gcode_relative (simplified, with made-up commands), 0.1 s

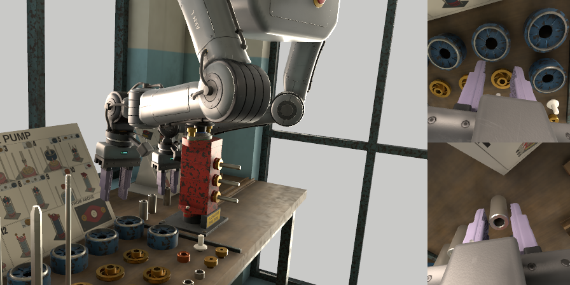R 371 -23 50, 0 0 -100, -17 -99 0, 33. L 200 275 136, 6 7 -100, -7 -99 -7, 36. Base. Camera -626 778 452, 70 -69 -18, -70 -71 7

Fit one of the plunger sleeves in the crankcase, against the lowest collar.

T1 G91 G1 X-0.1 Y0.1 Z-3.5
